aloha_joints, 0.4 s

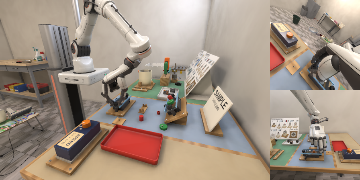R joints 24 41 89 -52 97 121, 489 -297 71, 0 1 -100, -96 -26 -1, 22, tips 20 44 176, 35 87 178, 9 89 178, -14 60 80, -31 60 72. Torso joints 559. Base. Camera 775 -805 340, -31 89 -34, 95 32 -3
[0.415, 0.718, 1.556, -0.899, 1.684, 2.119, 0.16, 0.020, 0.044, 0.176, 0.035, 0.087, 0.178, 0.009, 0.089, 0.178, -0.014, 0.060, 0.080, -0.031, 0.060, 0.072, 0.559, 0.000, 0.000, 0.000]

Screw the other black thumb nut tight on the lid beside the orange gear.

[0.341, 0.493, 1.953, -1.127, 1.134, 1.954, 0.18, 0.022, 0.044, 0.177, 0.034, 0.089, 0.178, 0.009, 0.088, 0.178, -0.014, 0.059, 0.089, -0.031, 0.057, 0.081, 0.559, 0.000, 0.000, 0.000]
